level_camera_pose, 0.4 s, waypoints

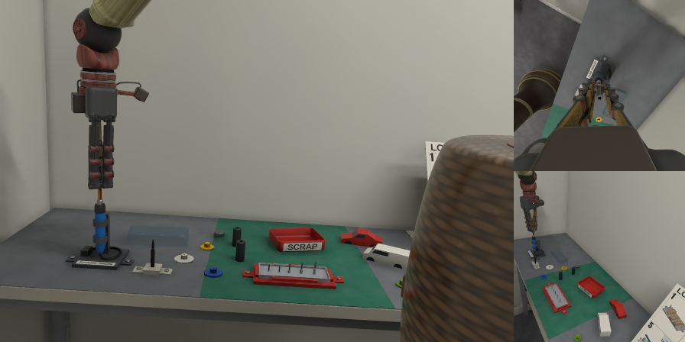R -298 215 828, -1 100 2, -49 -2 87, 19. Camera 1197, 2 21 98, 100 -7 0
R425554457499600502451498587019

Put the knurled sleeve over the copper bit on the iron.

R425554457500600503506497600010
